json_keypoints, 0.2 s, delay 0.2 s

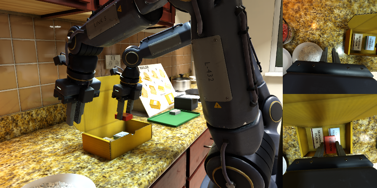R 492 8 113, 24 -3 -97, -9 -100 1, 37. L 483 247 162, 34 -4 -94, -10 -99 0, 13. Base. Camera 5 635 341, 54 -82 -19, -84 -54 -2
{"right": {"points": [463.8, 11.2, 230.0, 494.8, 36.0, 113.3, 489.4, -20.8, 113.7]}, "left": {"points": [442.3, 251.8, 274.5, 481.6, 230.9, 161.8, 485.1, 264.1, 161.8]}, "base": [0.0, 0.0, 0.000]}

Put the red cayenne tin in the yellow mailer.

{"right": {"points": [481.3, 74.0, 208.4, 512.1, 94.3, 91.8, 507.7, 47.4, 92.0]}, "left": {"points": [442.7, 252.7, 274.0, 482.0, 231.7, 161.3, 485.4, 264.9, 161.3]}, "base": [0.0, -0.1, 0.000]}
